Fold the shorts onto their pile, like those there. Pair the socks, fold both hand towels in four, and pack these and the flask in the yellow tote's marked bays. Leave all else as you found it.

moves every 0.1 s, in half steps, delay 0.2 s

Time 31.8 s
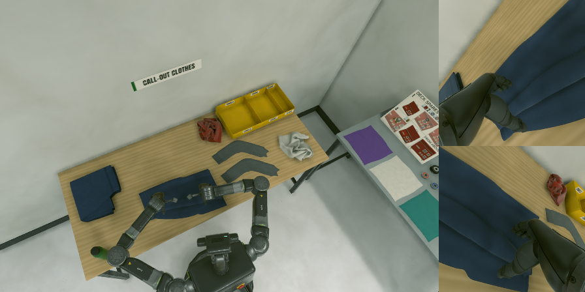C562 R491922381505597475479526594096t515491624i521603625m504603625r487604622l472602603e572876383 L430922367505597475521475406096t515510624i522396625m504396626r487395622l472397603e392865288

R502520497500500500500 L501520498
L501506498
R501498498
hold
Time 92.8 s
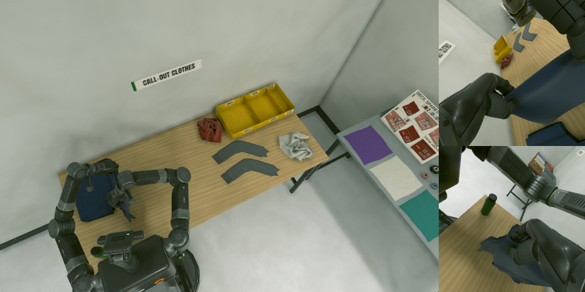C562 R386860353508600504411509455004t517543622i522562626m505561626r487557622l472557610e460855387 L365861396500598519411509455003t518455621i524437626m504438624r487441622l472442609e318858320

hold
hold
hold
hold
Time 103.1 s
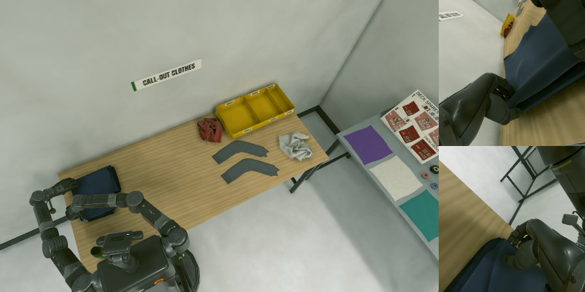C562 R307922351504598521412513455031t515522624i521568625m504568625r487568622l473570610e403869356 L286922394499592540418522448030t515476625i521430625m504432625r488431622l473429609e305880300

R499496494498500506500t500501500i500504500m500504500r500504500l500504499 L497496493498500503500t500503500i500496500m500498500r500497500l500497500
R499494497498500506500t500495500i500508500m500508500r500508500l500508500e502496504 L498494496t500507500i500492500m500493500r500493500l500493500
R499494497497500505500t501499500i500502500m500503500r500503500l500503500e502492504 L498492496499500504500t500502500i500497500m500498500r500498500l500498500
R501490498497500505500t501494500i500506500m500506500r500507500l500506500 L499488494t500507500i500495500m500493500r500493500l500494500
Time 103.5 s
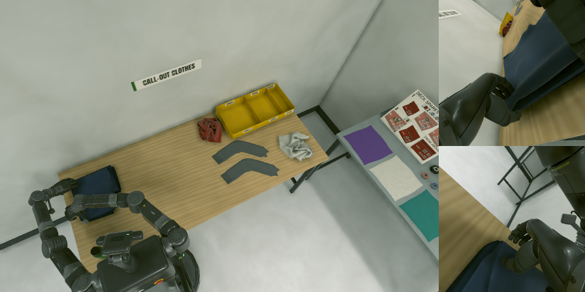C562 R305922350500598520411509455044t514517624i521576625m504576625r487576622l473579609e404869357 L284922393497592538417519448044t515482625i521421625m504424625r488424622l472422610e304880300

R503482499496500507500t500496500 L498480492499500502500i500498500
R503450499497500508500e511476517 L498452492i500499500
R504424501497502508500r500501500e510454521 L502426489499498502500l500499500
R506426499496508507500t500499500i500501500m500501500r500501500l500501500e509454518 L506428487498492499500t500501500l500499500
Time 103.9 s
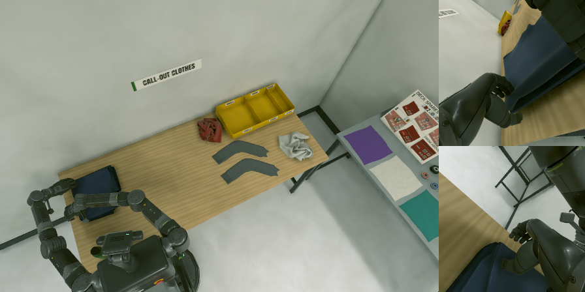C562 R305920350496598517411504455055t515512624i521581625m504581625r487583622l473584609e405867359 L283919392496593538417518448055t515488625i521417625m504418625r487418622l472416610e303879299

R507446500495516504500t500498500i500502500m500502500l500502500 L509446487495486497500t500502500i500499500m500498500r500498500l500498500
R511458502496522502500r500501500 L509458487494480494500
R513460506497526501500t500498500i500502500m500502500r500502500l500502500 L511460488494476494500t500502500i500498500m500498500l500498500e481500468
R519464508496528499500l500501500 L512464486494476494500
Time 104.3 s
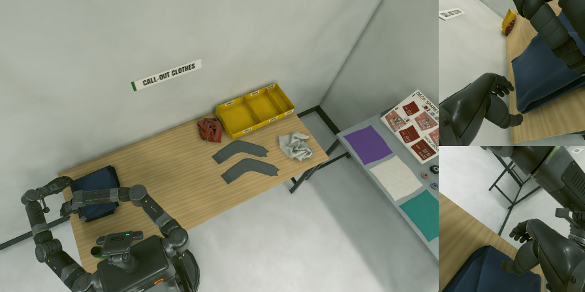C562 R306905351493599515407499464058t515510624i521583625m504583625r487584622l473586609e408859364 L284905390494594535422518440058t515490625i521416625m504416625r487416622l472414610e299877293

R523464508494528501500t500498500i500502500m500502500r500502500l500501500 L514464486493476496500t500502500i500498500m500498500r500498500l500499500
R530466513496526502500 L516464484493476496500
R533466515497526501500t500498500i500502500m500502500r500502500l500501500 L516466484494476494500t500502500i500498500m500498500r500498500l500499500
R539468517497528501500l500501500 L514468483494476494500
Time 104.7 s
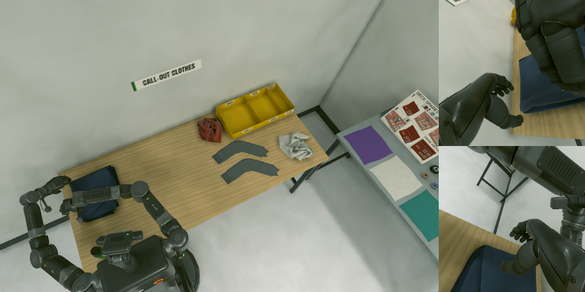C562 R309899352495599513402498481062t515509624i521585625m504585625r487586622l473588609e413853368 L285899387492595530434517427062t515491625i521415625m504415625r487414622l472412609e295877287

R543470519496528499500t500498500i500502500m500502500r500502500e529472522 L515470481494476494500t500502500i500498500m500498500r500498500l501498499
R546472521496526499500l500501500e533472522 L518470481493476496500
R551472522496526499500t500498500i500502500m500502500r500502500 L520472480492476494500t500502500r500498500l500498499
R557472526497526501500i500501500l500501500 L522472478493476493500
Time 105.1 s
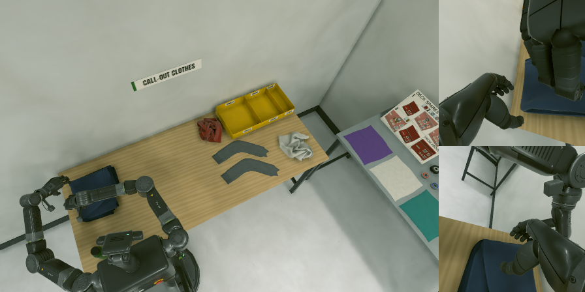C562 R318892357498599511400497504066t515507624i521587625m504587625r487588622l473590609e420848373 L289892382491597523450516415066t515493625i521412625m503412625r487412622l473412610e293876282

R561474528497528501500t500498500i500502500m500502500l500502499 L522474478494474494500t500502500i500498500m501498500r500498500l499495499
R565476529496528499500i500501500m500501500 L523476477493476496500
R568478531496526499500t500498500i500502500m500502500r500502500l500502499 L524478475493476496500t500502500i500498500m500498500l499496499
R575480535496526499500i500501500m500501500e559484523 L525478476494476494500
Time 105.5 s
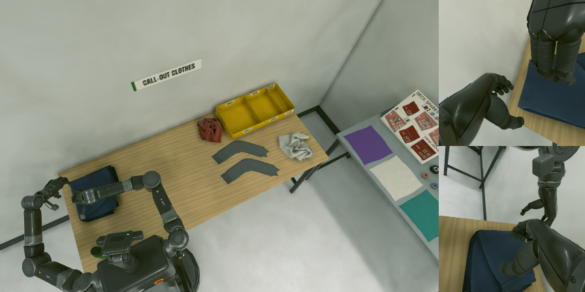C562 R329887362499600509402497521069t515505624i521589626m504589625r487589622l473590609e430844379 L292888379492598518465514407069t515495625i521411625m504411625r487410622l473410609e291875278

R579482536496528502500t500498500i500502500m500502500r501502500l499504499e565484522 L528480476493476493500t500502500i500498500m500498500r500498500l500499499
R583484538497528501500e569488519 L529482474492476494500
R584486539496526499500t500498500i500502500m500502500r500502500l499505498e573492517 L530484472493476496500t501502500i500498500m500498500r500498500l500497499
R588484541496526499500i500501500 L530484472493476496500
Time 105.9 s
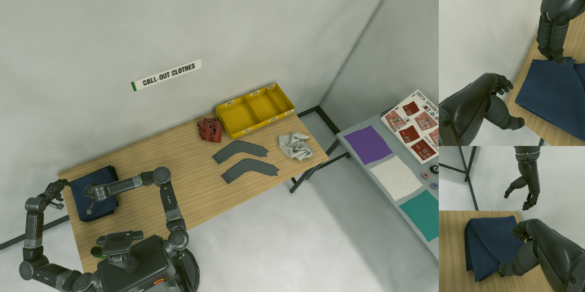C562 R347883371500600506410497543074t515503624i521591626m504591625r488591622l473591608e444842384 L298884372494599511485510402073t514497625i521409625m504409625r487408622l473410609e290873275

R594488543496526499500t500498500i500501500m500502500r500502500 L532488471492476494500t500502500i500499500m500498500r500498500
R597490545496526499500i500501500m500501500 L533488472494476494500i500499500m500499500l500498499
R600492548496526499500t500498500i500502500m500501500r500501500l499504499 L536490471494476494500t500502500i500498500m500499500e496490495
R597494545496526499500m500501500 L535492473493478496500i500499500m500499500
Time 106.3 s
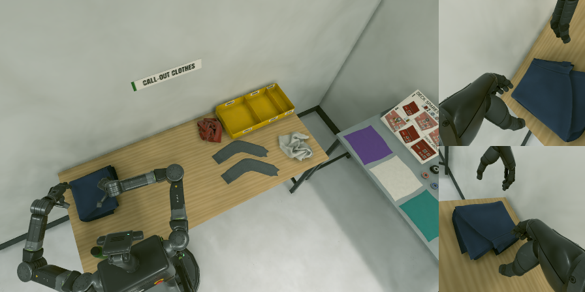C562 R363881378500600503418498557077t515501624i521592626m504593625r488593622l473592608e462841386 L303882367496600506501506400077t515499625i521408625m504407625r487407622l472406607e289872273

R590494541497522501500r500501500e582500492 L534492474493480496500i500499500r500499499l499497499
R573496531498518499500m500501500e566498491 L528496480495484497500m500499500
R556496525498514499500e547496490 L521496483497488498500r500499500
R530500513e525502495 L511498491
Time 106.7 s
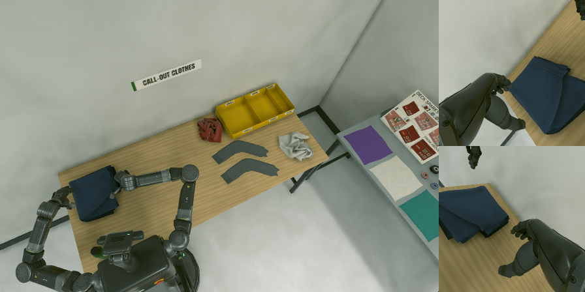C562 R383880388500600501429499571080t515500624i521594626m504594625r488594622l472595607e480842385 L310880361499600502517502402079t515501625i521406625m504406625r487406622l473406607e288871273

L503498495498498499500
R501498498
hold
hold
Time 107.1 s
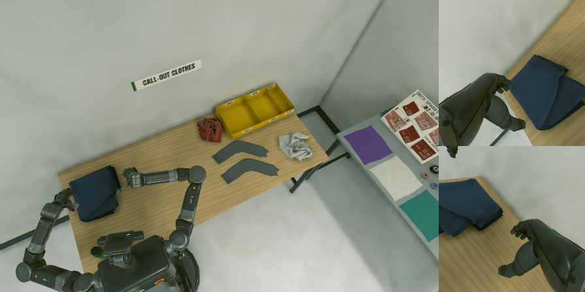C562 R388881390500600500433500574080t515500624i521594626m504594625r488595622l472595607e483842384 L312880360500600500521500402080t515501625i521406625m504406625r487405622l472404607e288871274

hold
L503498499
L504498501
hold
hold
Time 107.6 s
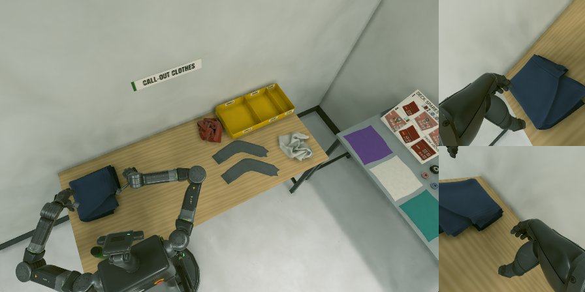C562 R388880390500600500433500574080t515500624i521594626m504594625r488595622l472595607e483842384 L313880360500600500521500402080t515501625i521406625m504406625r487405622l472404607e289871274

hold
B500499500
B499495500
B498490500
L506496499 B498485500
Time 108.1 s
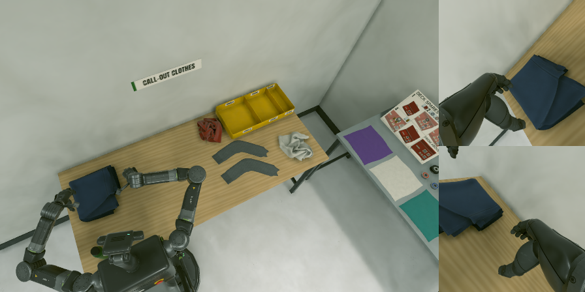C562 R389880391501600500433500574080t515500624i521594626m504594625r488595622l472595607e484842384 L313881360500600500521500402080t515501625i521406625m504406625r487405622l472404607e289871274

B497480500
B496475500
B496470500
B495465500
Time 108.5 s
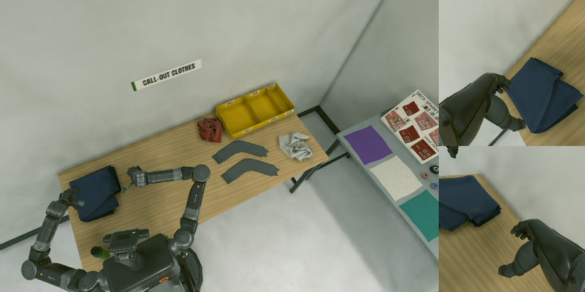C562 R398880394500600500433500574080t515500624i521594626m504594625r488595622l472595607e492842387 L323880363500600500521500402080t515501625i521406625m504406625r487405622l472404607e297871277

B494460500
B494457501
B493453501
B492449500
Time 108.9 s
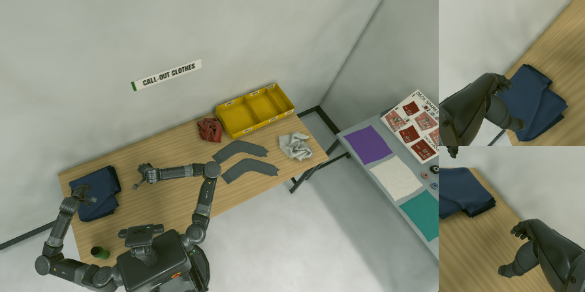C562 R415880400500600500432500574080t515500624i521594626m504594625r488595622l472595607e508842393 L340880369500600500521500402080t515501625i521406625m504406625r487405622l472404607e313871283

B492444500
B492441500
B491439500
B490436500
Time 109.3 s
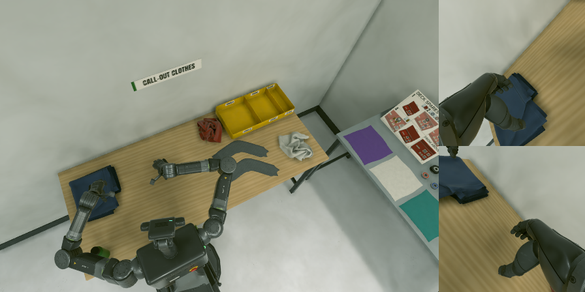C562 R438880408500600500433500574080t515500624i521594626m504594625r488595622l472595607e530842401 L363880377500600500521500402080t515501625i521406625m504406625r487405622l472404607e336871290

B490434501
B490432501
B490430500
B489429500
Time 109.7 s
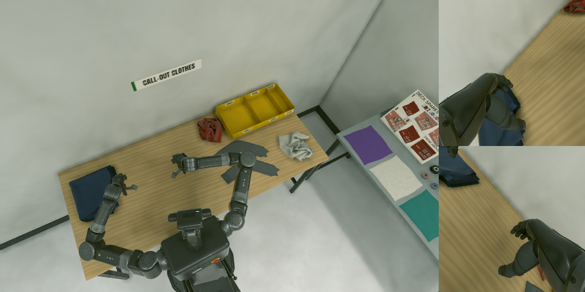C562 R462880416500600500432500574080t515500624i521594626m504594625r488595622l472595607e557842410 L387880385500600500522500402080t515501625i521406625m504406625r487405622l472404607e363871299

B489428500
B489427501
B490427501
B490428500
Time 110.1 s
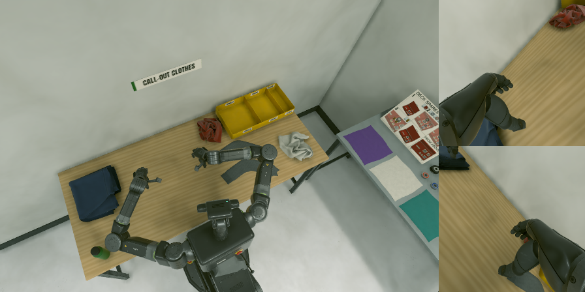C562 R496880427500600500432500574080t515500624i521594626m504594625r488595622l472595607e587842420 L421880397500600500522500402080t515501625i521406625m504406625r487405622l472404607e393871309

B489429500
B489429500
B490432501
B490433501
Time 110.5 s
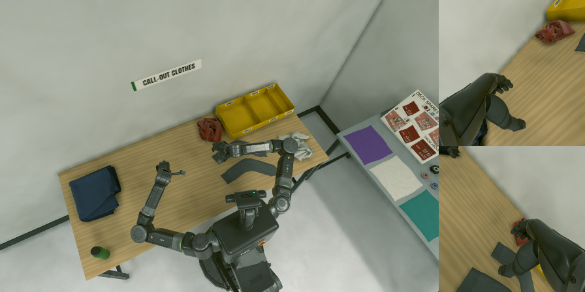C562 R522880437500600500432500574080t515500624i521594626m504594625r488595622l472595607e617842431 L447880406500600500522500402080t515501625i521406625m504406625r487405622l472404607e423871320

B490434501
B491438500
B491441500
B492443500
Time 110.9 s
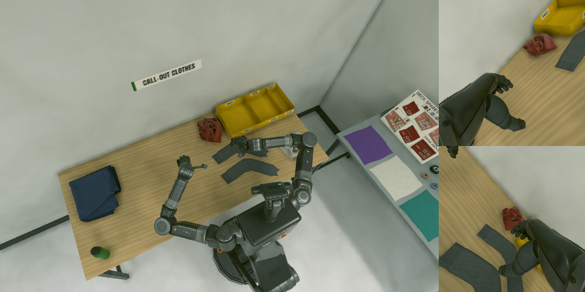C562 R553880447500600500432500573080t515500624i521594626m504594625r488595622l472595607e644842441 L477880416500600500522500402080t515501625i521406625m504406625r487405622l472404607e450871329

B492447500
B493450500
B493453500
B494458500
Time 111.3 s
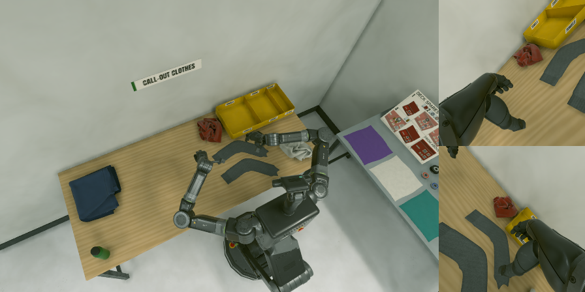C562 R572880454500600500432500573080t515500624i521594626m504594625r488595622l472595607e667842449 L497880423500600500522500402080t515501625i521406625m504406625r487405622l472404607e473871337

B494462501
B495467501
B496472500
B497477500
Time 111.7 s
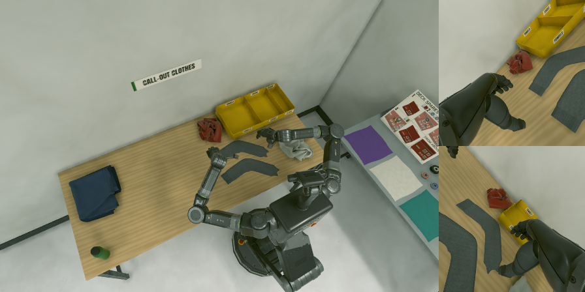C562 R588880460500600500432500573080t515500624i521594626m504594625r488595622l472595607e683842454 L513880429500600500522500402080t515501625i521406625m504406625r487405622l472404607e489871342

B497482500
B498487500
B499492500
hold
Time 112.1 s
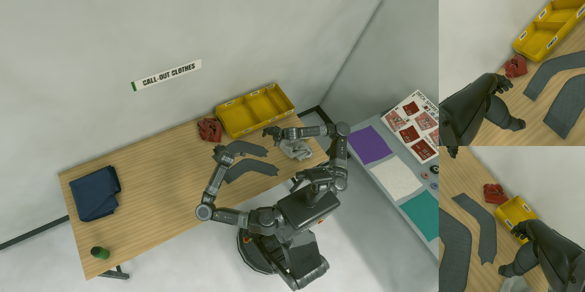C562 R597880463500600500432500573080t515500624i521594626m504594625r488595622l472595607e691842457 L521880432500600500522500402080t515501625i521406625m504406625r487405622l472404607e497871345

hold
hold
R501498498500498500500t500501500i500499500m500499500r500499500 L499498502500506500500t500498500i500502500m500501500r500501500l500501500
R503498499502494501500t500502500i500498500m500498500r500498500 L498498506502514501500t500493501i500505501m500502500r500503500l500502501
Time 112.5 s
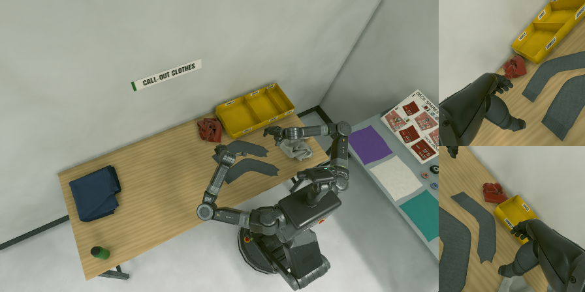C562 R596880463500600500432500573080t515500624i521594626m504594625r488594622l472595607e691842458 L521880432500600500522500402080t515501625i521406625m504406625r487405622l472404607e498871346

R502502501502490501500t500505500i500499500m500499500l500498501 L498500511503520499500t500499500i500502500m500501500
R500504500501488503500t501512501i500495501m500497500r500497500l500497501 L495504511501524498500t500492500i500505500m500503500r500503500l500503501
R500508500501488503500t500501500i500501500m500499500l500499501 L491510513501528498500t500502499i500501500m500502500l501501500
R502514501501486503500t500509500i500495500m500496500r500496500l500497501 L492514516503532499500t500498500i500502500r500504500l500503501
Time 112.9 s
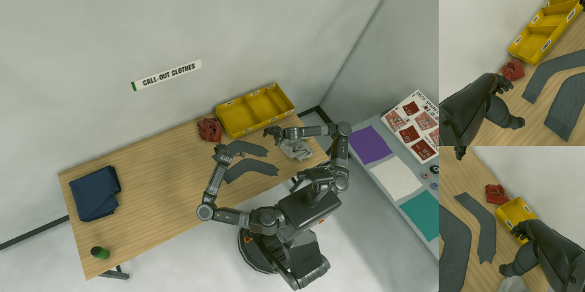C562 R596881463499600501427499569072t515505625i521592626m504592625r488592622l472593608e693843457 L520881434500600501509501400072t515496625i521410625m504408625r487408622l472407608e498871345

R501518503502484501500t500498499i500501499m500498500r500499500 L492518516503534499500t500486500i500509500m500506500r500503500l500502501
R502522501502484501500t500500499i500497500m500495500r500496500l500496501 L493520517503534499500t500497500i500503500m500505500r500504500l500504501
R500526500502486501500t500501500i500499500m500499500 L492526516503532499500t500495500i500503500m500503500
R500530500501486503500t500511500i500495500m500498500r500496500l500499499 L493530514503532499500t500495499i500504500m500504500r500503500l500503500
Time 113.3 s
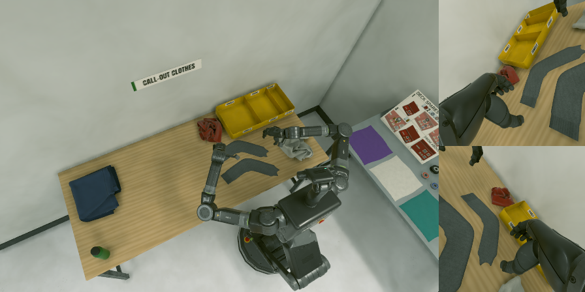C562 R596886464498600501420498559066t515508624i521589626m504588625r488588622l473586610e695846457 L518886438501600502482502402059t515488625i521416626m504413625r487413622l472411609e499873346

R502534501501484503500t500501500i500499500m500498500r500499500l499503499 L493534514503534499500t500502500i500500499m500502500
R502536501501484503500t499500500i500496500m500495500r500496500l499502499 L493536514503534499500t500502500i500501500m500502500r500502500l500503500
R502538501502486501500t500501500i500499500m500499500l499501499 L492538516503532499500t500503500i500499500m500502500r500503500
R502542501502486501500t501512499i500495500m500499500r500497500l499500499 L492540516503532499500t500498500i500502501m500503500l500503500
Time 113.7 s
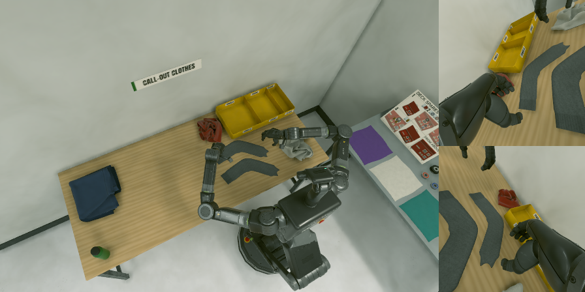C562 R596893464497600502413496550058t515512624i521585626m504584625r488584622l473583611e697851457 L516894442503600503458504409057t515488625i521418625m504416625r487415622l472415609e500877348

R501544498501486503500t500501500i500499500m500498500r500498500l499506498 L493544514501534498500t500497500i500502500m500501500r500504500l500502500
R501546498501486503500t500499500i500496500m500495500r500496500l499502498e507518497 L493546514501534498500t501487498i500507499m500503499r500504500l500503500
R501548498502484501500i500495500m500495500l499499498 L493548514503532499500t500498500i500503500m500504500
R501550498502484501500t500501500m500495500r500496500l499495499 L493550514503532499500t500491499i500506500m500505500r500504500l500503500
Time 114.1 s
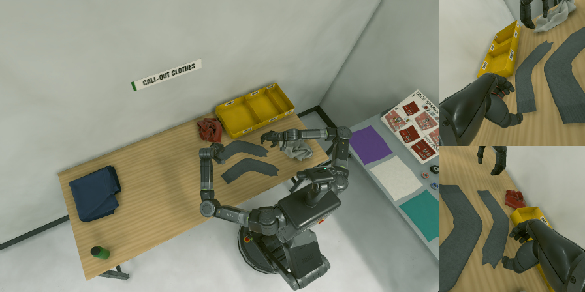C562 R596902464495600502409495542052t515516624i521582626m504582625r488581622l473584611e699855456 L514902445505600503440505420049t515483624i521421625m504418625r487419622l472418609e503880354

R503552499501486503500t500503500i500499500m500499500l500498499 L493552514502532501500t499502500i500501500m500501500r500502500
R503554499501488503500t501514498i500494499m500497499l500498500 L494554513502528501500m500502500r500502500l500502500
R501560498t500502500i500498500m500499500l500499500 L494560513502518501500
R501564498t500509499i500492499m500495500 L493564510i500499500
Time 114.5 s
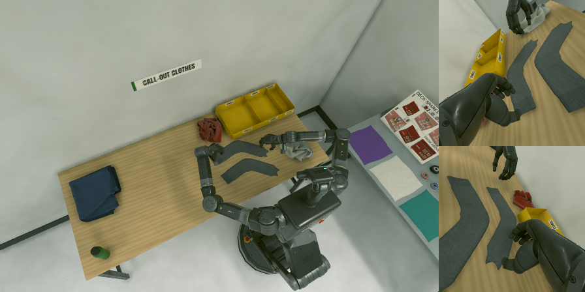C562 R596915465494600502405494531038t516523623i521575625m504577625r488577622l473579609e700861455 L513915449506600504422507437043t515481624i521424625m504423625r487423622l472421609e507882361

R501558498t499493501i500501500m500499500 L496558507
R501546498 L497546505
R499526497 L499524502
hold
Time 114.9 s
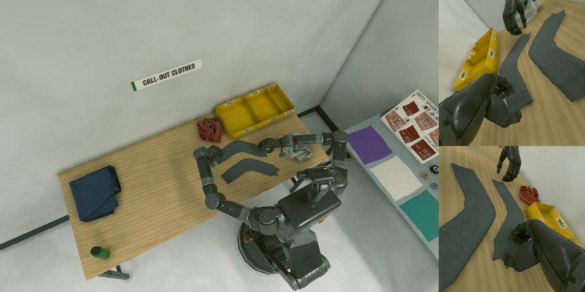C562 R596927465494600502405494531042t515519624i521575625m504576625r488577622l473579609e699867455 L511927451506600504421507438043t515482624i521424625m504424625r487423622l472421609e511886364

hold
hold
R501504498 L501504498
R500512500e496498502 L500512500
R500516500e494500501 L500516500
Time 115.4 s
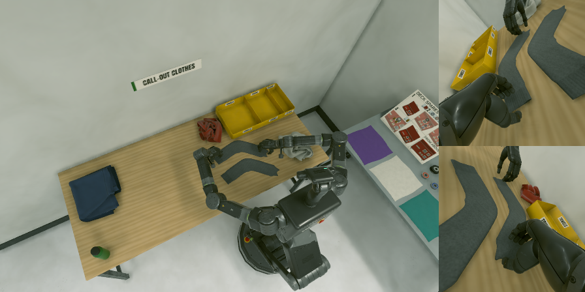C562 R596928465494600502405494531044t515517624i521576625m504576625r488577622l473579609e699868455 L511928451505600504422507438043t515482624i521424625m504424625r487423622l472421609e511886364

R498514499 L501516498
R499514497 L504514498
R501514498 L504514498
R500508500 L501508498
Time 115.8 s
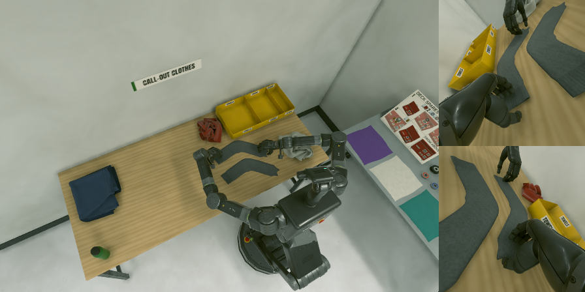C562 R595931464494600502405494531044t515517624i521576625m504576625r488577622l473579609e698869455 L511932451506600504422507438043t515482624i521424625m504424625r487423622l472421609e512887364

Lt500500501
hold
Rt501501500 Lt501500501
Rt501503500i500499500m500498500r500498500l500498500 Lt500498500i500502500m500502500r500502500l500502500
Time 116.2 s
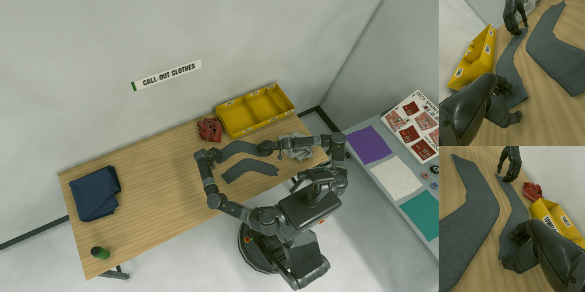C562 R595932465494600502405494531045t514517624i521576625m504576625r488577622l473579609e698869455 L512932451505600504422506438044t515483624i521424625m504424625r487423622l472421609e512887364

Rt501506500i500498500m500499500r500494500l500494500 L501508498t500494499i500503500r500506500l500506500
R497504501501498503500t501515498i500493499m500497500 L503508499501500498500t501486498i500507499m500503499
Rt502527494i500487498m500494499 L504508501502500497500t502474494i499512498m500506498r500504500l500504500
R496504502501500503500t504538486i499481495m500489497r500497500l500497500 L505508503t502472492i499513497m500507498r500503500l500503500
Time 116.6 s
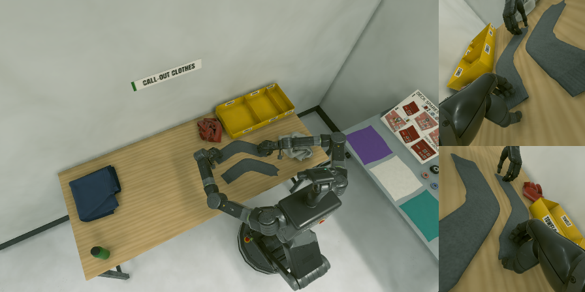C562 R595932465493600502405493530032t515525623i521571625m504574625r488572622l473573609e698869455 L512932451505600504422506438033t515476624i521430625m504427625r487429622l472427609e512887364

R497500501t503529488i499483495m500489497r500495500l500495500 L505504503t502477492i500512497m500509499r500504500l500504500
R497498498t501510497i500491498m500493499r500493500l500493500 L504500501501500498500t501494499i500506499r500506500l500506500
R497498498503500502500t500499502i500494499m500497501r500493500l500494500 L504500498t499505504i500501501m500503501r500506500l500506500
R496498499502500504500t500495503i500495499l500495500 L504500498501500498500t499507504r500505500l500505500
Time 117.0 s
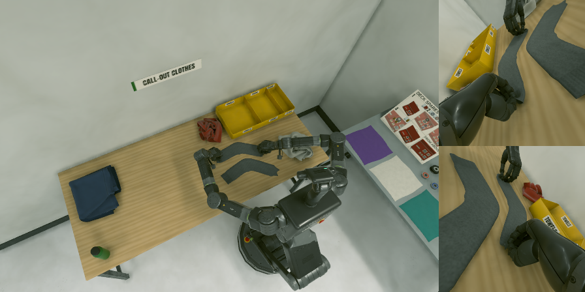C562 R594933465493600502405492530000t517550616i520561623m504563622r488566622l473568609e697870455 L513933452507600505422508439000t517453617i521440623m504435623r487433622l472431609e513888365

Rt499492504i500498500m500501501r500499500l500499500 L503500499501500498500t499507503i500500501m500501501r500504500l500504500
R497498501t499488505i500503502m500502502r500501500l500501500 L504500501502500497500t500505502m500501501r500504500l500504500
R497498501501500503500t499485505i500506502r500502500l500503500 L504500501
R496498499t499490504i500503502m500500502r500500499l500500499 L504502501501500498500t500500501i500500501m500501501
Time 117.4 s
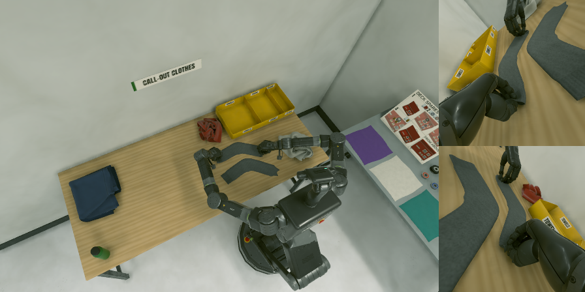C562 R593932465491600503405490530007t516540621i521560624m504563624r488563622l473565609e697870455 L513932452509599506422511439007t516461622i521441624m504438624r487440622l472438609e513888365

R497502501501500503500t500497501i500501500m500501500r500495500l500495500 L504502501501500498500t501493498i500504499m500503500r500501500l500501500
R497504501502500504500t501506499i500496499m500498499 L506502502502500497500t501488496i500507498m500504499r500502500l500501500
R500504500502500504500t502515495i500491497m500496498r500496500l500496500 L506502502502500497500t502483493i500509497m500505498r500502500l500502500
R498504499502500504500t503523491i500487496m500493498 L503502502502500497500t502483492i500510496m500505498r500502500
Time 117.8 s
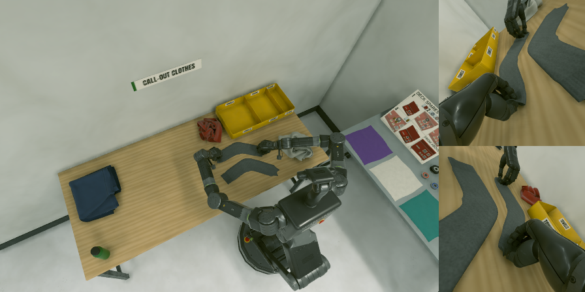C562 R592932466488599504405488530010t516537623i521561625m504563625r488560622l473562609e697871454 L514932453510599507422512439000t516457621i521443623m504441624r487441622l472439609e513889365

R497500501501500506500t503526486i500485494m500492497l500499500 L504500501503500495500t503479489i499513495m500506498r500502500l500502500
R497498501501500506500t503520489m500493498r500498500l500498500 L504500501505500496500t502480490
R498498499502500504500t503515492i499487495 Lt502482491i499513496m500504499r500502500l500502500
Rt502510495i498489496m500498499r500497500l500498500 Lt502485493i500512496
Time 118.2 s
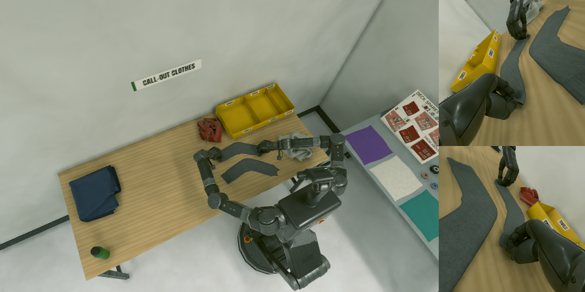C562 R591933466485599505406484530000t516552618i522557624m504556623r488558622l473560609e698872454 L515933453513599510422516439000t516454620i520442624m504444623r487444622l472442609e514890365

Rt502506498i498491497m500499500l500497500 Lt502488495i500511497m500503500r500502500l500502500
Rt502504499r500498500 Lt502487494
Ri499491497 Lt502485494i500512496m501504499l501502500
Rt502510496i499488496m501498500r500499500 Lt502481491i499514494m501505498r500501500
Rt504521488i498482493m501495498 Lt503473485i499519492m501507497r500502500
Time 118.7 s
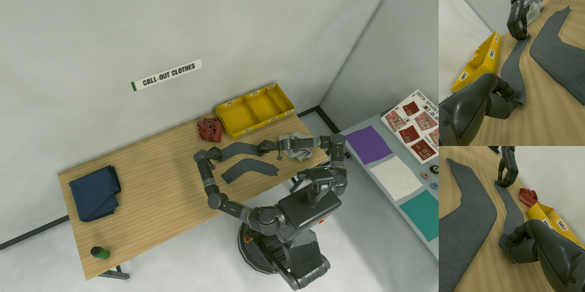C562 R591933466484599505406483530000t515551619i522557625m504555623r488554622l473556609e698872454 L515932454513599511422517439000t517455621i521443625m504445624r487446622l473445609e514890365

Rt505523486i498481491m500494497r500499500l500499500 Lt504472483i499520491m500508496l500501500
Ri499480491m500493497r500498500 Li498520491
Ri501479491l500499500 Lt503474484m500509496l500501500
Rt506522486l500499500 Lt503475485i494518492
Rt501491506i503496500m500499502r500495500l500496500
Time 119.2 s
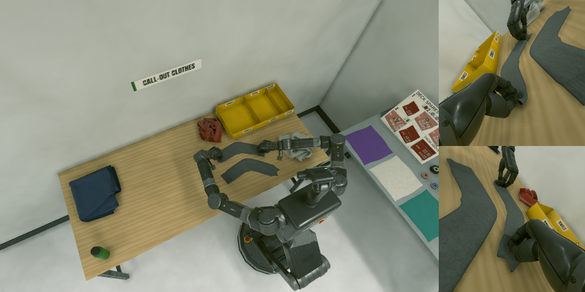C562 R591933466484599505406483530000t514553619i518558625m504554623r488552622l473555609e698872454 L515932454513599510422517439000t516451620i524445625m504445624r487448622l473446609e514890365

Rt500491506i500496501m500498502l500495500 Li497520491r500501500l500501500
Rt500493504i499495500m500497501r500496500l500495500 Lt504475485
Rt500498502i499492499m500495500 Lt505475485
Ri500491498m500494500
